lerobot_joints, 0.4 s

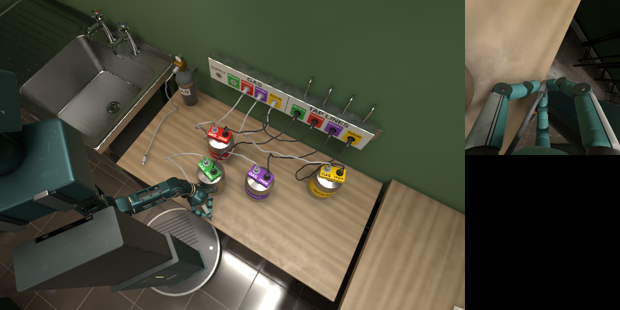R joints 84 -15 88 -18 -39 144, -7 -265 46, -62 -11 -78, -53 78 32, 14, tips 0 -14 150, 14 8 150, -13 8 150. Torso joints 822. Base. Camera -305 -285 1293, 38 -15 -91, -41 -91 -2
{"j1.pos": 84.2, "j2.pos": -15.0, "j3.pos": 88.0, "j4.pos": -17.7, "j5.pos": -38.8, "j6.pos": 144.2, "grip.pos": 9, "thumb_x.pos": 0.0, "thumb_y.pos": -14.0, "thumb_z.pos": 149.6, "index_x.pos": 14.1, "index_y.pos": 8.1, "index_z.pos": 149.7, "middle_x.pos": -13.0, "middle_y.pos": 7.5, "middle_z.pos": 150.2, "t1.pos": 822.3, "forward.pos": 0.0, "left.pos": 0.0, "turn_left.pos": 0.0}

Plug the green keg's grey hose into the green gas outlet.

{"j1.pos": 86.7, "j2.pos": -16.5, "j3.pos": 92.2, "j4.pos": -12.3, "j5.pos": -41.9, "j6.pos": 139.0, "grip.pos": 0, "thumb_x.pos": -1.0, "thumb_y.pos": 5.6, "thumb_z.pos": 138.0, "index_x.pos": -13.5, "index_y.pos": -5.9, "index_z.pos": 130.2, "middle_x.pos": 16.5, "middle_y.pos": -10.5, "middle_z.pos": 126.6, "t1.pos": 822.4, "forward.pos": -0.1, "left.pos": 0.0, "turn_left.pos": 0.0}
